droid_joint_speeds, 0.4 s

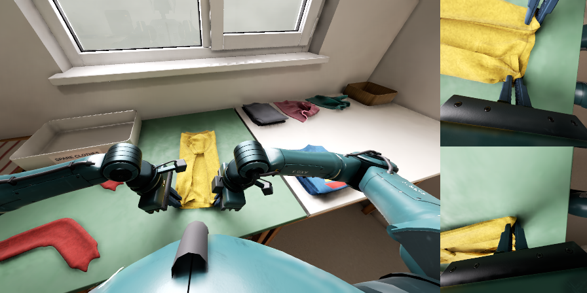R joints 59 35 -73 131 -116 86 1, 321 -36 18, 10 31 -95, -99 6 -8, 7. L joints 68 47 -80 129 75 -76 -14, 338 88 16, 4 -31 -95, -100 6 -6, 9. Torso joints 283. Base. Head -8 43. Camera 111 -12 436, 73 -10 -68, -14 -99 0

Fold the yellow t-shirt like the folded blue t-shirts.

[0.00, 0.00, 0.01, -0.03, 0.02, -0.01, -0.03, 0.96, 0.01, -0.01, 0.01, -0.04, 0.00, 0.00, -0.02, 0.94, 0.000, 0.000, 0.000, 0.000, 0.00, 0.00]
